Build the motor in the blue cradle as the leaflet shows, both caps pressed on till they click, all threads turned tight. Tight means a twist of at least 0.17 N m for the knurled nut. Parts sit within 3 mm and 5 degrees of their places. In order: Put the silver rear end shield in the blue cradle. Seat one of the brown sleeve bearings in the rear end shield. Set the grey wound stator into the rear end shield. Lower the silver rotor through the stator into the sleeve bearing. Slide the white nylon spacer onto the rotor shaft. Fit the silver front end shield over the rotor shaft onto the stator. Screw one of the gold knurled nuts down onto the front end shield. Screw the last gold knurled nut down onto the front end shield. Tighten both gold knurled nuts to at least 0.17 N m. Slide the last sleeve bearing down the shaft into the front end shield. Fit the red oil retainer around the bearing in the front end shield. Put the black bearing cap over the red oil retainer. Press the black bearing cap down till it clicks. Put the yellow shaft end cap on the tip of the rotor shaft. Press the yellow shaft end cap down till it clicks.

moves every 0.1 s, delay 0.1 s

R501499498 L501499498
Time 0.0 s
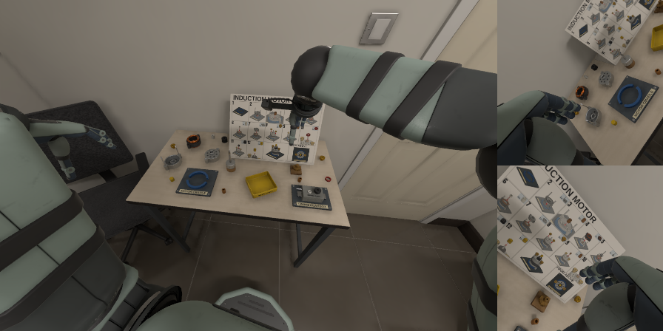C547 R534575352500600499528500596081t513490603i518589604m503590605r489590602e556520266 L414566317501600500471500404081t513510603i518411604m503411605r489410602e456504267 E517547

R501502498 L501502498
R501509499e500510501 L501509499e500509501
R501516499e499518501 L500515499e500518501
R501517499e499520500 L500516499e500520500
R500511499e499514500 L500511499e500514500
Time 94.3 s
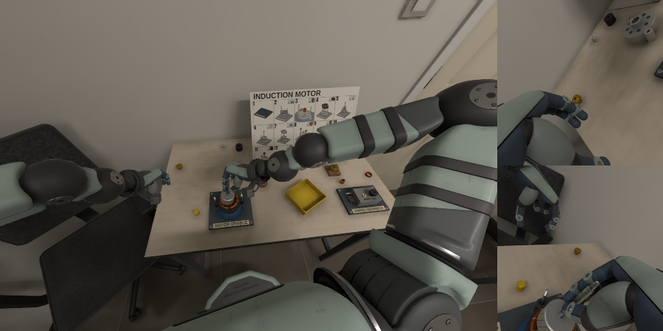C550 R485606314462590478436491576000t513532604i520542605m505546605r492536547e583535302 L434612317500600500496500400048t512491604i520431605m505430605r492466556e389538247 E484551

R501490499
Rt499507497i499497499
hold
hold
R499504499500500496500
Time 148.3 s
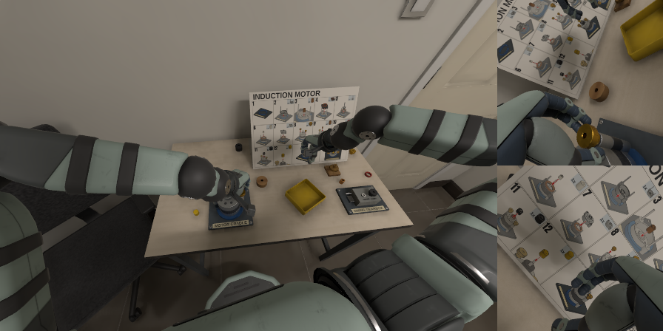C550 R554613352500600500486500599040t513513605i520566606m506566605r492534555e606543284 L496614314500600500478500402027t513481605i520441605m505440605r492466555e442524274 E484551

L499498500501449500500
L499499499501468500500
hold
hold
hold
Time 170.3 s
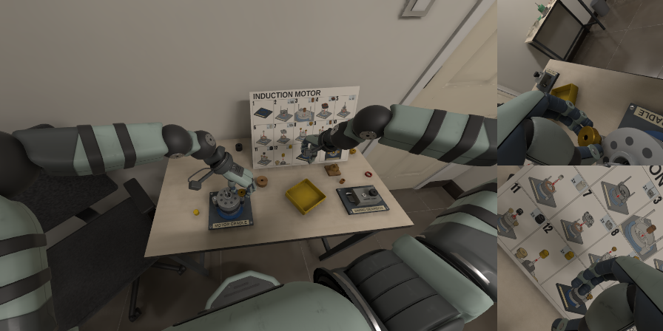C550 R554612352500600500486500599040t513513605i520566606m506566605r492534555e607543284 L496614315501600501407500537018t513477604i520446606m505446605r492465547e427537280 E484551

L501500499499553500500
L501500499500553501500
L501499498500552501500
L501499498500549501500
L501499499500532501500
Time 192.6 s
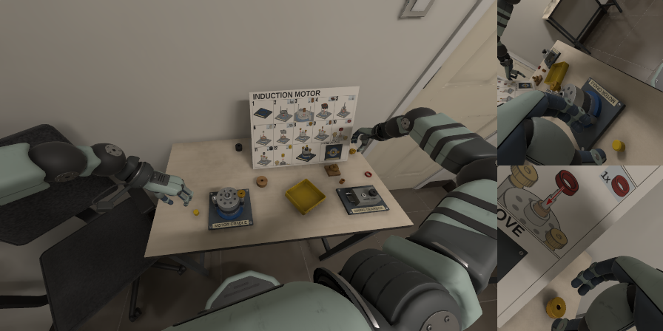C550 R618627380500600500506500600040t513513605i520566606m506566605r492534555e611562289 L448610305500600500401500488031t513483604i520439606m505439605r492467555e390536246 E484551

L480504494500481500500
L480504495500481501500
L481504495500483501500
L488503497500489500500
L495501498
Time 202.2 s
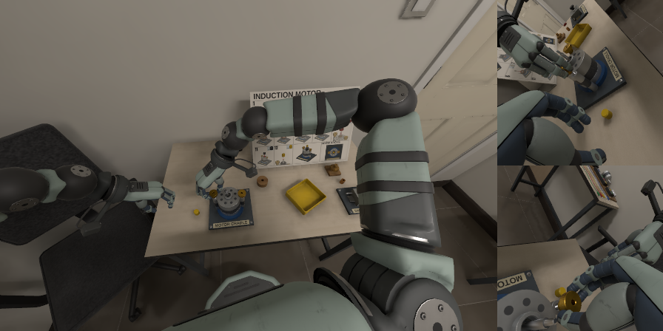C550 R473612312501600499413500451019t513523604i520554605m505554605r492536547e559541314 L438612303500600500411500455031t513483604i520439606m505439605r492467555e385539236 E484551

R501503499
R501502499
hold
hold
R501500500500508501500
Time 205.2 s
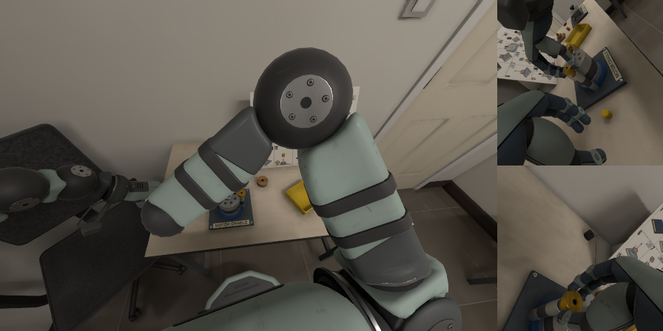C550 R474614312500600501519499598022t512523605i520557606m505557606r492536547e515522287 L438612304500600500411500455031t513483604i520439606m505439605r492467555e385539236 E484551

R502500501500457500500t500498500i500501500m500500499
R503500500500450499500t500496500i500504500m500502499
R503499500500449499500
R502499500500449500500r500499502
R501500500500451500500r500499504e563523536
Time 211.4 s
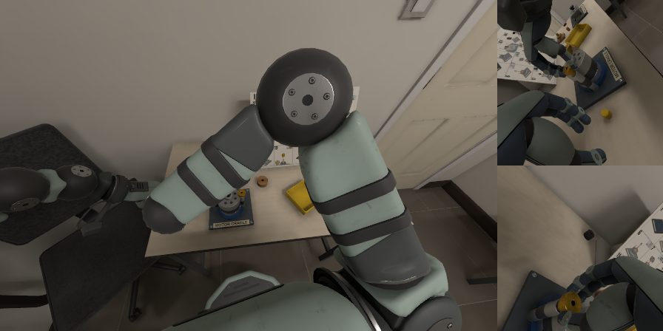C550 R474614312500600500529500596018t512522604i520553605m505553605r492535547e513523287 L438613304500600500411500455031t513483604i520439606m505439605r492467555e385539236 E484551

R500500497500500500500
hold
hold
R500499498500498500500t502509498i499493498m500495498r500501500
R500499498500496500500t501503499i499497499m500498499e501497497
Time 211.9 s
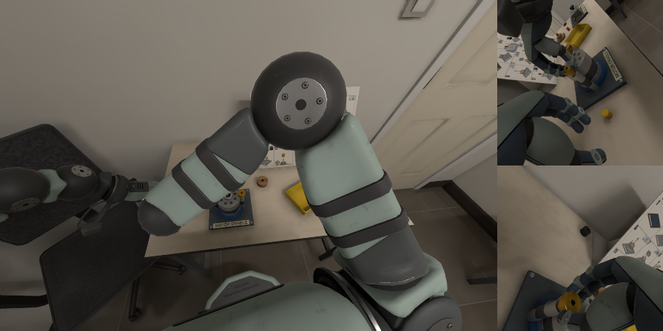C550 R474614312500600501530499595018t512523604i520553605m505553605r492535547e513523287 L438613304500600500411500455031t513483604i520439606m505439605r492467555e385539236 E484551

R500500498499492500500t500499500i500501500m500501500r500499500e503494494
R500500498499487500500r500499500
R500499499500472499500t500499500m500501500
R500500499500457499500t500499500i500500499
R502500499500449500500t500497500i500502500m500502500
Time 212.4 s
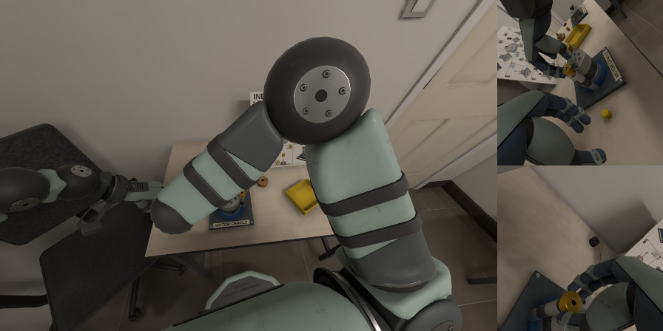C550 R474614312501600501498499600022t512521604i520555605m504556606r492535547e522519289 L438612304501600500411500455031t513483604i520439606m505439605r492467555e385539236 E484551

R502500499500449500500t500496500i500504500m500503499
R502500499500450500500t500498500i500503500
R501500500500451499500e562522536
R501500501500451499500i500501500m500501500r500499504
R502500500500450500500m501501500r500498505
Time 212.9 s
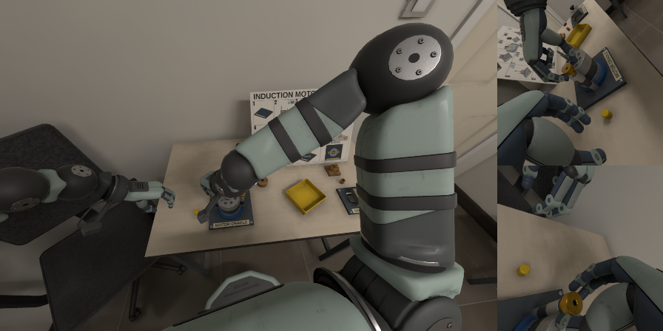C550 R474614312501600500420501560028t512518604i520559605m504559605r492535547e551525305 L438612304500600500411500455031t513483604i520439606m505439605r492467555e385539236 E484551

R502499500500449500500r500498505
R501499499501448500500r500500505
R500499500501448500500
R499499499500448500500
R500500499500448500500
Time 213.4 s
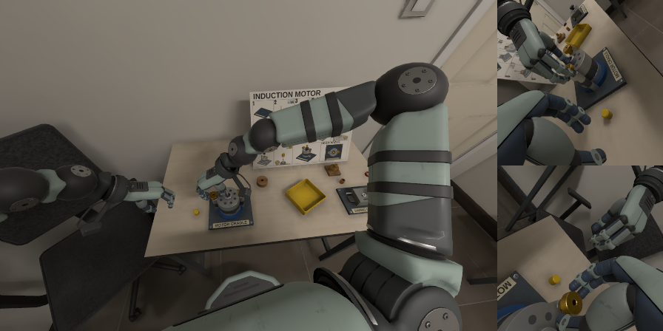C550 R473614312500600500404500473028t512519604i520559605m505560605r492534555e558534311 L438612304500600500411500455031t513483604i520439606m505439605r492467555e384539236 E484551

R501500498500448500500
R501500498500448500500
R501499498500448499500
R502499497500448499500
R502499497500449500500
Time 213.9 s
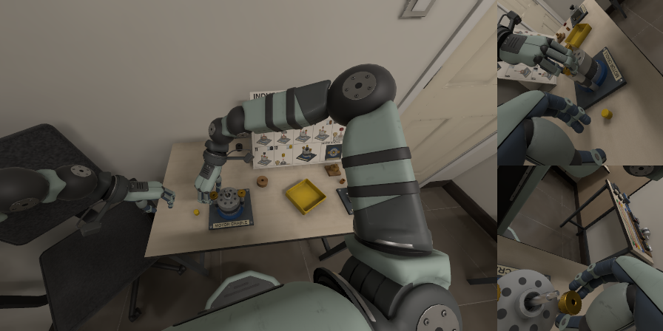C550 R474614312500600500466500406029t512519604i520559605m505560605r492534555e535533308 L438612303500600500411500455031t513483604i520439606m505439605r492467555e384539236 E484551

R501499498500465500500
R502499499500485500500
hold
hold
R501500499
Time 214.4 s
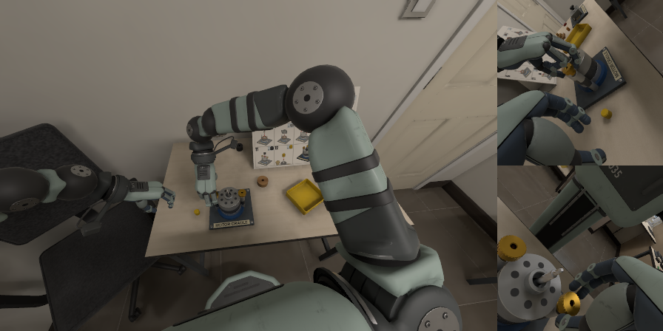C550 R474614312500600500506500400029t512519604i520559605m505560605r492534555e526532305 L438612304500600500411500455031t513483604i520439606m505439605r492467555e385539236 E484551

hold
hold
R500500498
hold
hold
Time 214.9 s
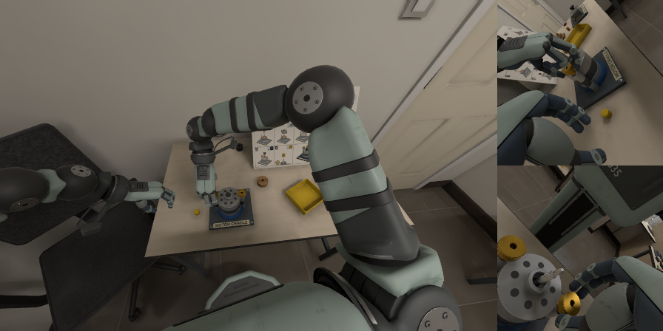C550 R474614311500600500505500400029t512518604i520559605m505560605r492534555e526532305 L438612303500600500411500455031t513483604i520439606m505439605r492467555e385539236 E484551

hold
R502499500
Rt501501500
R502499500
R502499500t500501500
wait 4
R502499500
R503499500
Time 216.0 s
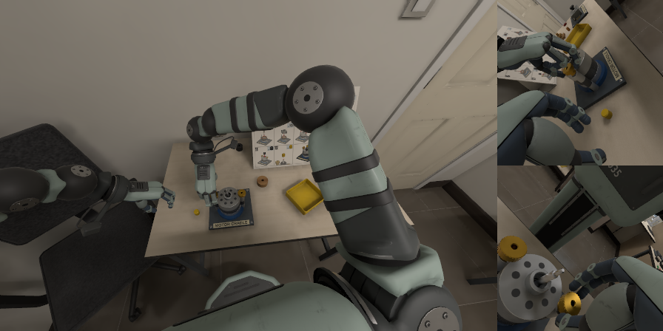C550 R474614312500600500505500400028t512519604i520559605m505560605r492534555e526532305 L438612303500600500411500455031t513483604i520439606m505439605r492467555e385539236 E484551

hold
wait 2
Rt500503500i500497500m500497500
Rt500504500i500495500m500496500
Rt500504500m500496500
Rt500499500i499495500m500495500
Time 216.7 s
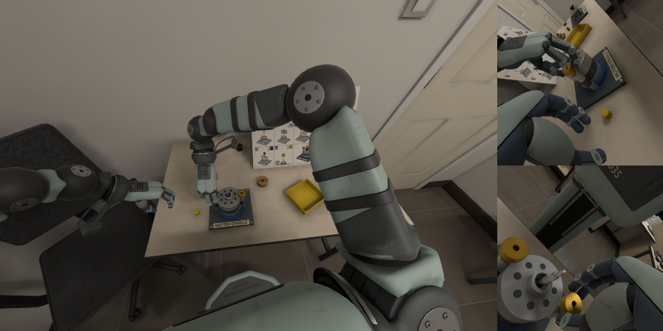C550 R474614312500600500505500400023t513521604i520556605m505557605r492534555e527532305 L438612303500600500411500455031t513483604i520439606m505439605r492467555e385539236 E484551

Ri499495500
Ri500497500m500501500
Rt501506499i500499499m500499499
Rt501511498i500498499m500497499r500500498
Rt501508498i499499499m500497499
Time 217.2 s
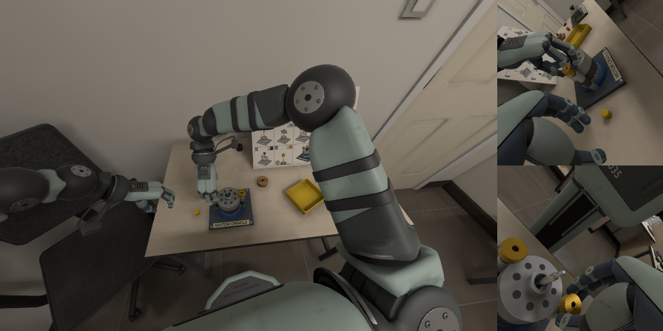C550 R474614312500600500505500400021t513521604i520553605m505555605r492534555e526532305 L438612304500600500411500455031t513483604i520439606m505439605r492467555e385539236 E484551

Rt500507499i499497499r500500497
Rt500507499m500496499
Rr500500498
Rr500500498e500504503
R501500499500508500500
R501500500500528500500r500500498
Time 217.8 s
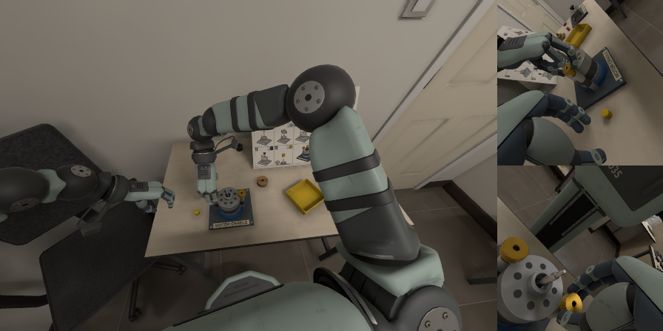C550 R474614312500600500504500400019t513522605i520553605m506555605r492534551e528533306 L438612303500600500411500455031t513483604i520439606m505439605r492467555e385539236 E484551

R501500500500545500500e550513523
R501500500500552501500t500508498r500501498
R501500501500554501500
R501500501500554500500t501508498i499496499m499495498
R500500501500554500500t502509498i499495499m499494498r500501499e539508501
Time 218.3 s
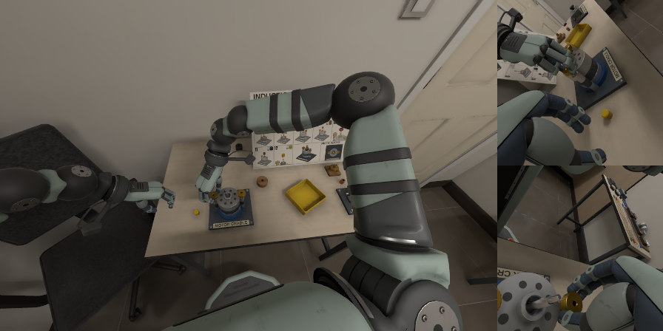C550 R474614312500600500429500429019t512523604i520554605m506556606r492535548e555539314 L438613304500600500411500455031t513483604i520439606m505439605r492467555e384540236 E484551

R501500500501554500500i499494498m499493497
R501500500501553501500
R501500500500554501500
R502500500500553501500r500501499e485483492
R502500500500552500500
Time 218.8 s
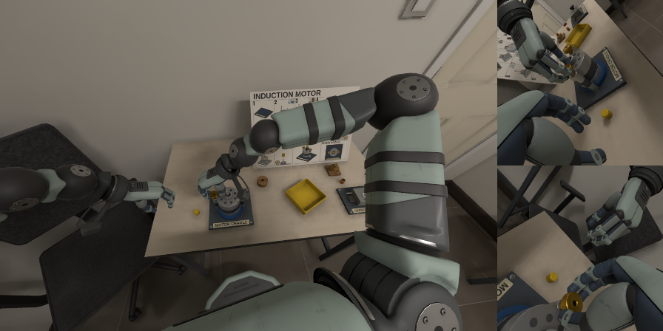C550 R474614312500600500402500518018t512524604i520554605m505555605r492536547e561535311 L438612304500600500411500455031t513483604i520439606m505439605r492467555e384539236 E484551

R502500499500550500500
R501500499501549500500
R501500499501549500500e437478473
R502500499500551500500
R502500499500553500500e438491465
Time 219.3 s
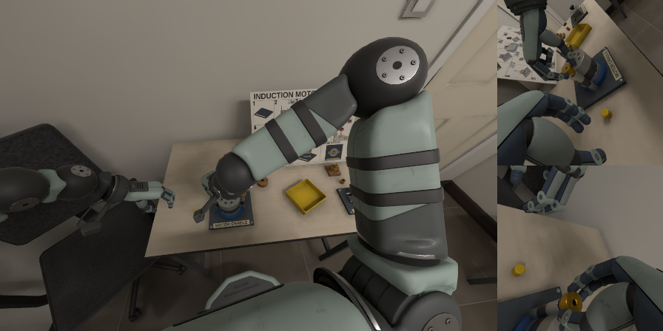C550 R474614312500600500453500588018t513524604i520554605m504555605r492537547e533523299 L438612304500600500411500455031t513483604i520439606m505439605r492467555e385539236 E484551

R502500499500554500500e442495463
R502500499501552500500t499509498e453507476
R502500499501535501500
R503500499500514501500
hold
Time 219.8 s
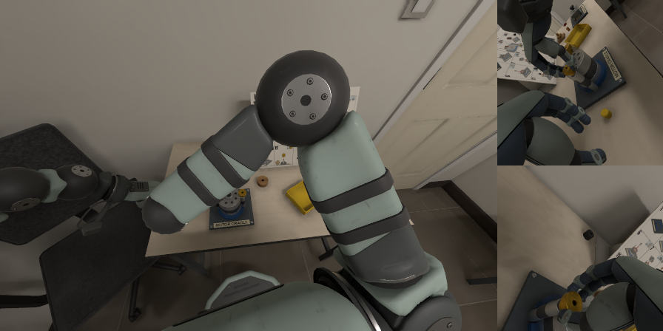C550 R475614313500600501530499596018t512524604i520554605m504555605r492537547e514524288 L438613304501600500411500455031t513483604i520439606m505439605r492467555e386539236 E484551

hold
R501500498500498499500t500508498i499496499m501496499
R501500499500495499500t500503500i500498500m500499500e500496496
R502499499500491500500t500499500i500501500m499500500e504492493
R502499499500486500500m499500500
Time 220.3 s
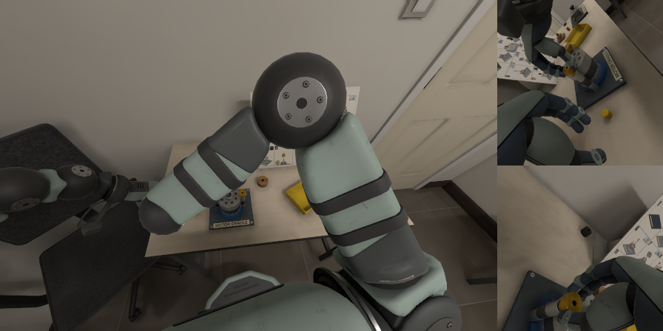C550 R474614312501600500526499596020t513523605i521554605m505555605r492537547e514522287 L438613304500600500411500455031t513483604i520439606m505439605r492467555e385539236 E484551

R502500499500472500500t499499500m500501500
R501500500500457500500t499499500i500501500
R501499500500450500500t500497500i500502500m500503500
R502499500500448500500i500503500
R501499499500449500500m500502500r500499502
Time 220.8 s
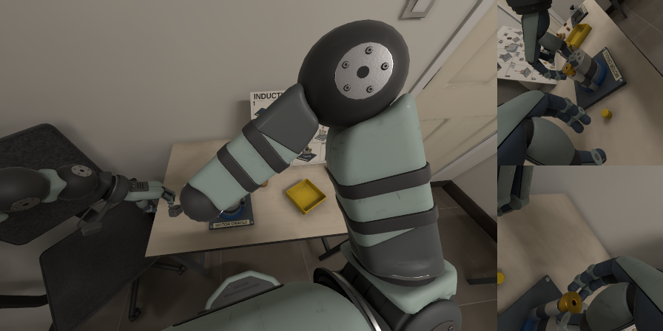C550 R474614312501600500462500593025t512520605i520557605m504557605r492537547e534519295 L438612304500600500411500455031t513483604i520439606m505439605r492467555e385539236 E484551

R501500499500450500500m501501500r500499504e563523535
R501500500500450499500m501501500r500499504
R501500500500450499500r500499505
R501499500500450500500r500499504
R500499499500448500500i499501500r500499504
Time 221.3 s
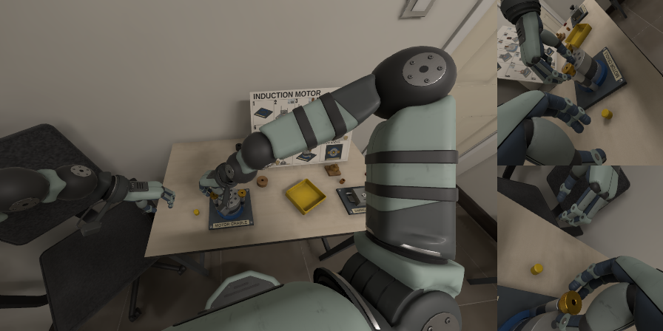C550 R474614312501600500404501527028t512519605i520559605m505559605r492535552e560531308 L438612304500600500411500455031t513483604i520439606m505439605r492467555e384539236 E484551

R500499499501447500500e501517512
R500500499501447500500
R500500499500448500500
R501500499500448500500
R501499498500447500500
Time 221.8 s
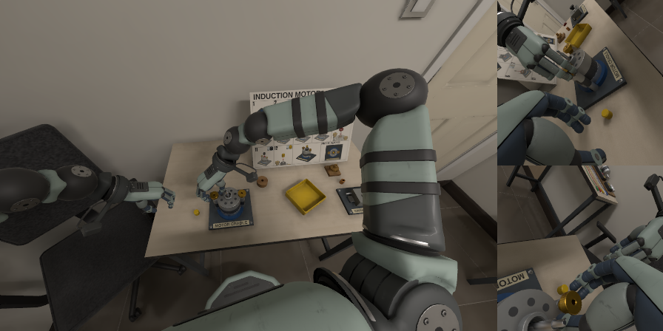C550 R474614312500600501421500438028t512519605i520560605m505559605r492534555e552536312 L438613303500600500411500455031t513483604i520439606m505439605r492467555e384540236 E484551

R501499497500448499500
R501499497500448499500
R502499497500450500500
R502499498500465500500
R502499499500485500500
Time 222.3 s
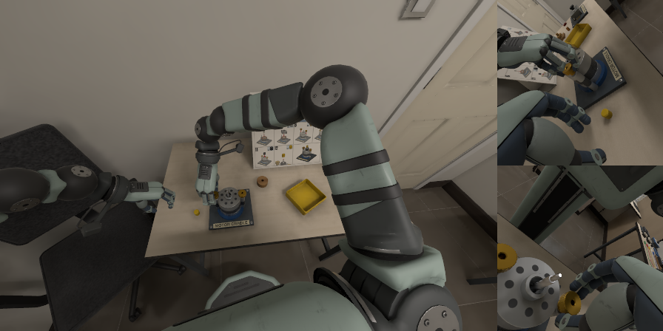C550 R474614312500600500501500400028t512519605i520560605m505559605r492534555e527532305 L438613303500600500411500455031t513483604i520439606m505439605r492467555e385539236 E484551

R503500500500497500500
R503500500
hold
hold
R501500499
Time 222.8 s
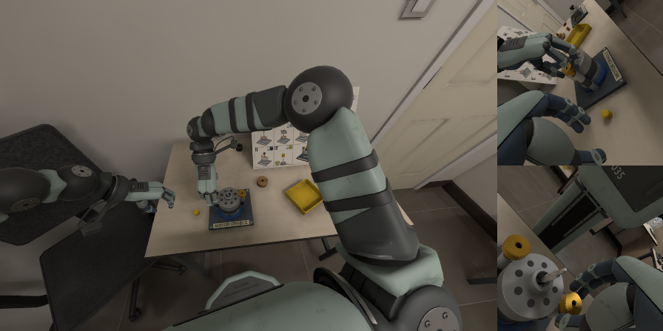C550 R474614312500600500507500400028t512519605i520560605m505559605r492534555e526532304 L438613303500600500411500455031t513483604i520439606m505439605r492467555e385539236 E484551

R502500499
hold
hold
hold
Rt500502500i500499500m500499500
